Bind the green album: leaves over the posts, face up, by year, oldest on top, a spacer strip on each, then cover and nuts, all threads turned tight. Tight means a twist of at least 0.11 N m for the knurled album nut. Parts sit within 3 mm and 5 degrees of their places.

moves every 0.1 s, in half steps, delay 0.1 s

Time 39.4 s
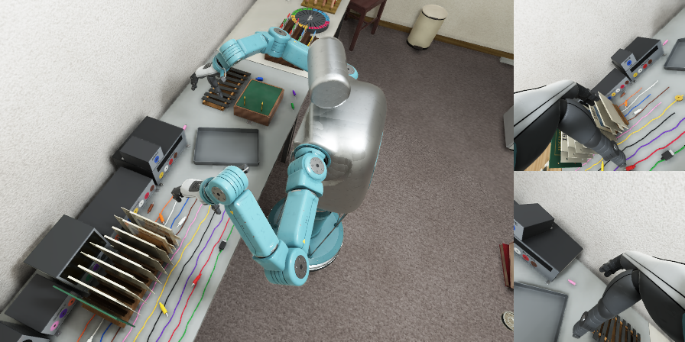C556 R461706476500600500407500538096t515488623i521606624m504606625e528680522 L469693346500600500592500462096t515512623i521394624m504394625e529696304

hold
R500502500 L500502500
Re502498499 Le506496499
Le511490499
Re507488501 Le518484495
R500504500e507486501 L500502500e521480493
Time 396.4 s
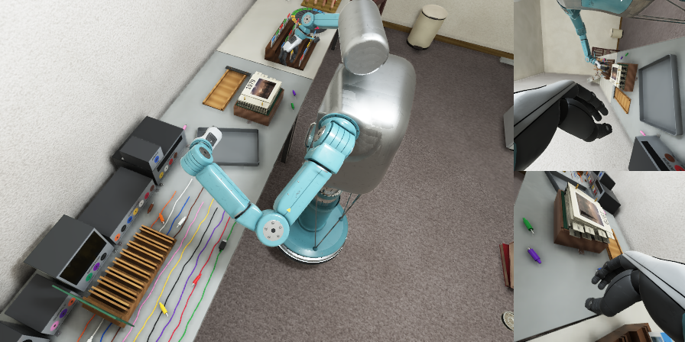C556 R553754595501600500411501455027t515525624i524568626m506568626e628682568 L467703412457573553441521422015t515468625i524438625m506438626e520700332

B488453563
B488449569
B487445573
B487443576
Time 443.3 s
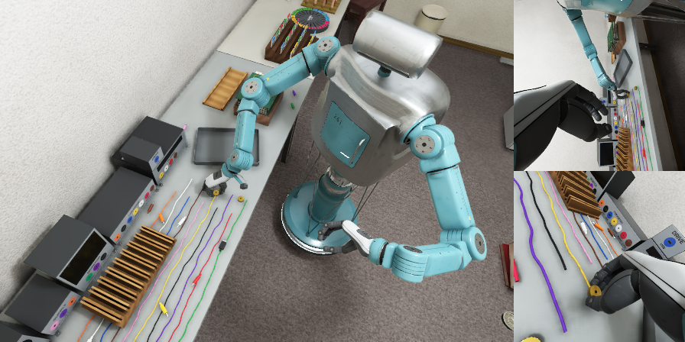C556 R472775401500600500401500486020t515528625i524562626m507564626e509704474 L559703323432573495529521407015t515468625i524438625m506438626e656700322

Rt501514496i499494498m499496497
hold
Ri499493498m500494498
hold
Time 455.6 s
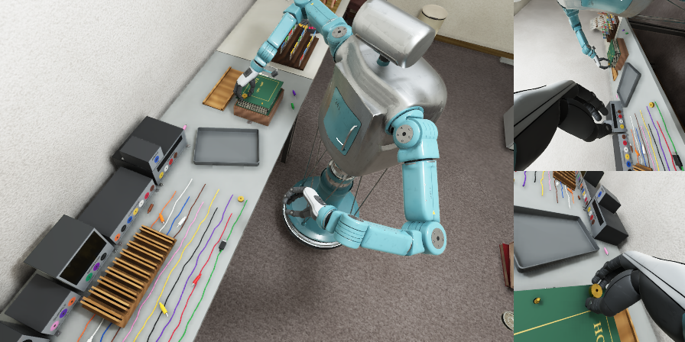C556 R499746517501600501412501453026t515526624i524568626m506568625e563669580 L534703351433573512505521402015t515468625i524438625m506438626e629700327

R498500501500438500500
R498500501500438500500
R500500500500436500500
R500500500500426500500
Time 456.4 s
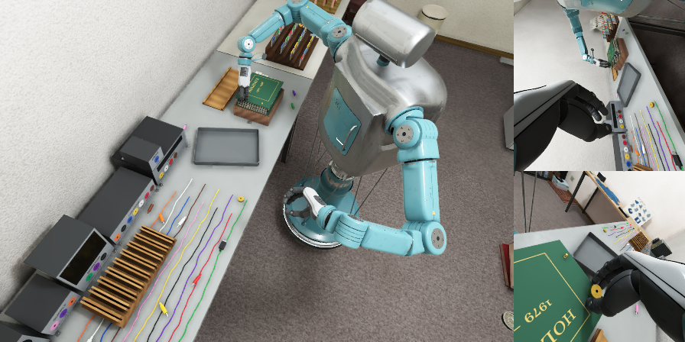C556 R499746517500600500496500400027t515526624i524568626m506568625e553673576 L534703351433573512505521402015t515468625i524438625m506438626e629700327

R500500500502392499500
R500500500502392499500
R499502498502392499500e435512435
R499502498503392501500
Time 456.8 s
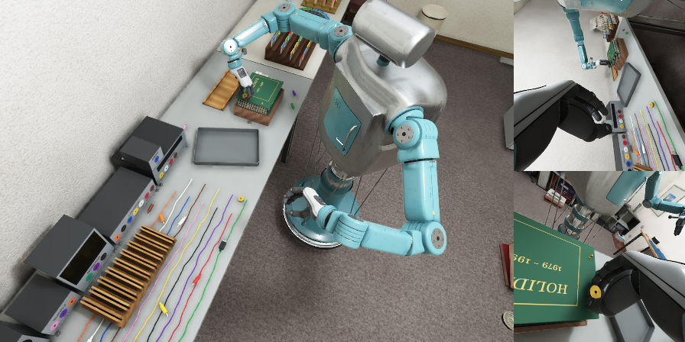C556 R499746517500600499568500426027t515526624i524568626m506568625e538678564 L534703351433573512505521402015t515468625i524438625m506438626e629700327

R498500501501392502500i500498500
R501502502503404501500t500504501i500494500m500496501
R501502502503426501500
R501502502502454499500t500505500i500494499m500496500
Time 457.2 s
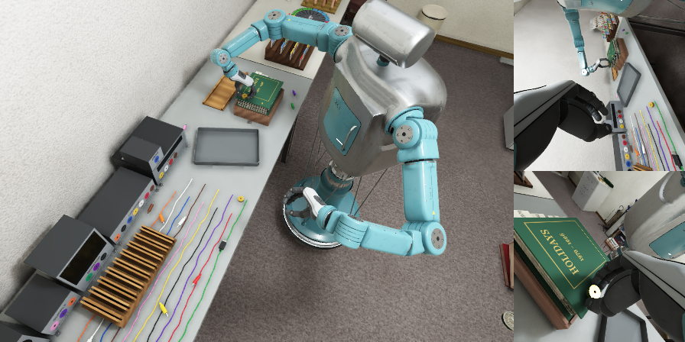C556 R498746517500600499600500493025t515526624i524566626m506567625e529680553 L534703351433573512505521402015t515468625i524438625m506438626e629700326

Rt500500499i500494500m500494500
Rt500499499i500494500m500494500
Ri499500500
Rt500508499i499499499m500499499
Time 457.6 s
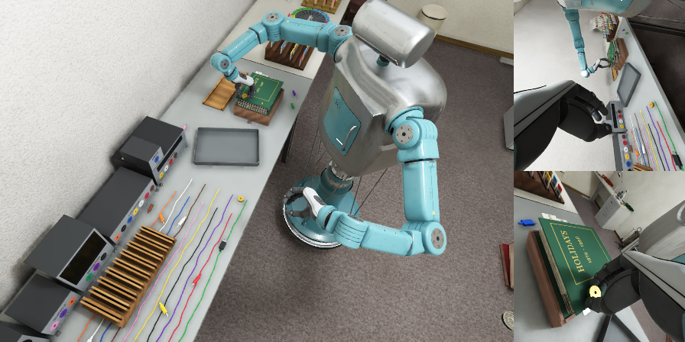C556 R499746517501600500599499514019t515526625i524560626m506562626e527680551 L534703351433573512505521402015t515468625i524438625m506438626e629700326

Rt501514497i499497498m500498498
Rt501519495i499493497m500496496
Rm500494497
R502500499500504500500t501516496
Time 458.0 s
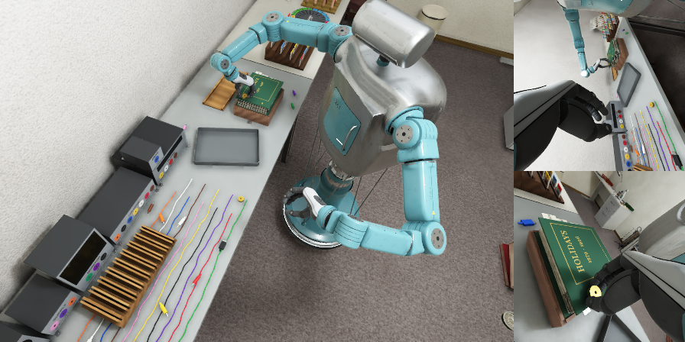C556 R498746517500600500599499513017t515529624i524560625m506562625e527680551 L534704351433573512505521402015t515468625i524438625m506438626e629700326

R502500499500522500500e504490507
R502500499500544500500
R502500499500570500500
R502500499500588500500
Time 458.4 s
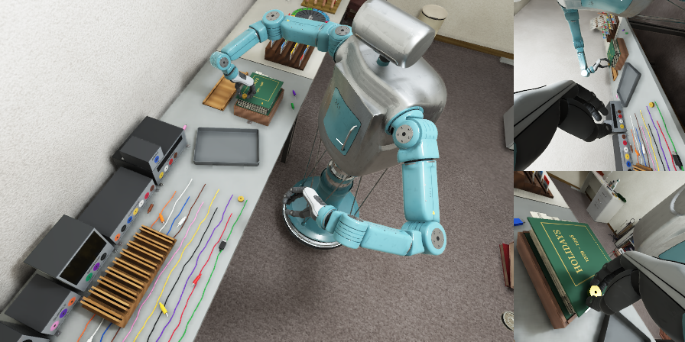C556 R498746517500600500600500497017t515529624i524560625m507562625e528679552 L534703351433573512505521402015t515468625i524438625m506438626e629700327

R502500499500598500500
R502500499500600500500
R502500499498598501500
R502500499498598501500
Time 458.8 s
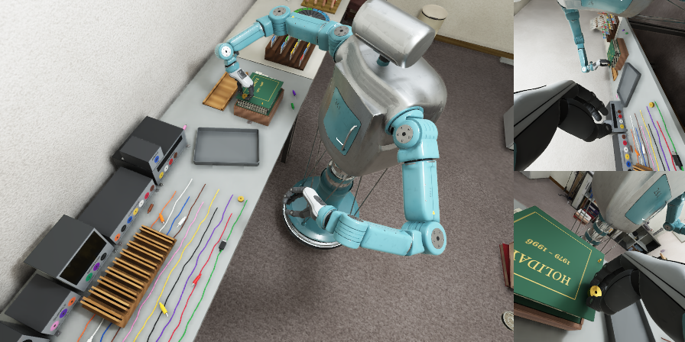C556 R499746517500600501575500434017t514529624i524560625m507562625e536679562 L534703351433573512505521402015t515468625i524438625m506438626e629700327

R500500500500598500500
R500500500500598500500t503516495m499493497
R500500500500598500500
R500500500500596500500
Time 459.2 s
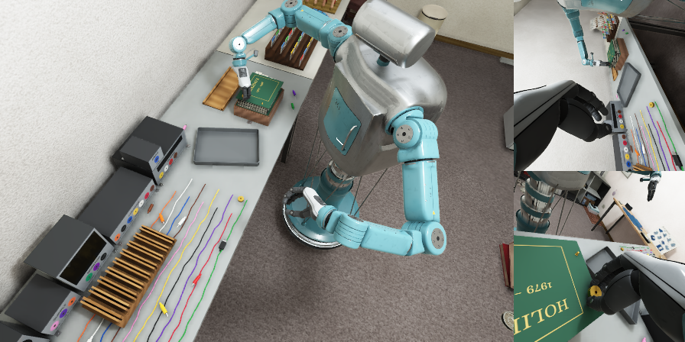C556 R499746517500600501513501401017t514529624i524560625m507562625e550675573 L534703351433573512505521402015t515468625i524438625m506438626e629700327

R500500500501584502500
R500500500499572503500
R500500500499566503500
R500500500500564500500
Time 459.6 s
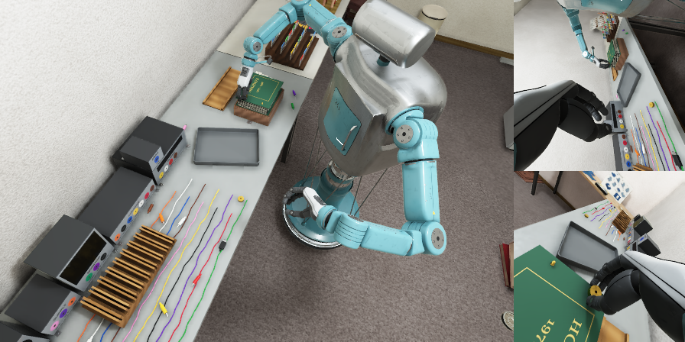C556 R498746517500600501452501412016t515530624i524561625m506562625e560670579 L534703351433573512505521402015t515468625i524438625m506438626e629700327

R500500500499562498500t503514496i498492498
R502500499500562500500
R500500500500568500500
R500500500500574500500
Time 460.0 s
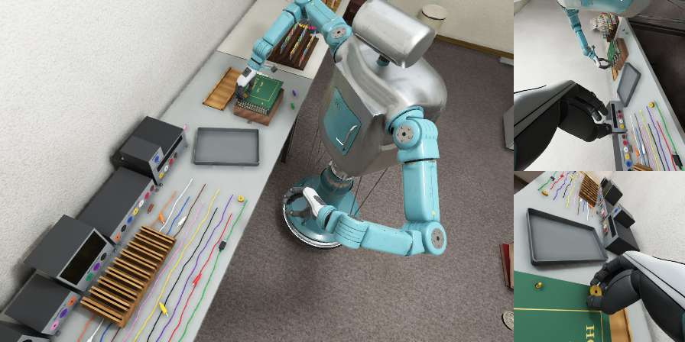C556 R499746517500600500418501442016t515530624i524561625m506562625e563669580 L534703351433573512505521402015t515468625i524438625m506438626e629700327

R500500500500580500500
R500500500500590500500
R498500501500598500500e437526468
R498500501500600500500
